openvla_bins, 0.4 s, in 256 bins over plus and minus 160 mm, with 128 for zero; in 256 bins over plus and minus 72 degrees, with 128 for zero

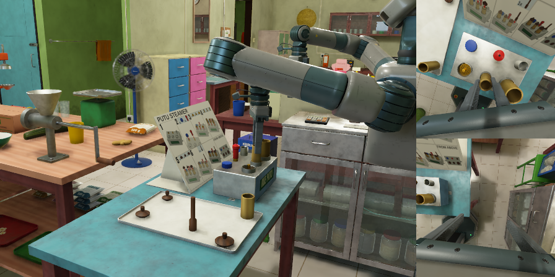R 394 -204 1655, -2 97 26, 53 -21 82, 128. L 181 38 1365, -2 97 26, -6 -26 96, 33. Base. Camera 550, 2 -96 -26

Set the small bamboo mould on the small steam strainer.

128 128 128 128 128 128 255 128 126 128 128 128 128 120 128 128 128
